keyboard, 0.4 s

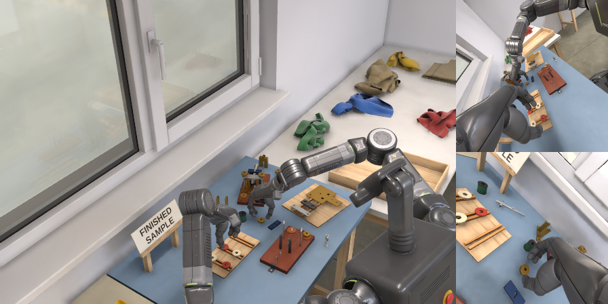R 75 1130 1341, 0 100 0, -91 0 41, 33, tips 15 23 124, 23 71 126, 6 71 125, -10 40 66, -21 39 59. L -37 976 1056, 0 100 0, -55 0 -83, 39, tips 15 -20 125, 24 -74 125, 7 -74 126, -10 -40 66, -22 -39 59. Base. Camera 1167, -2 54 84, 100 4 0

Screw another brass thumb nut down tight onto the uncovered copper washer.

R> f21 q1
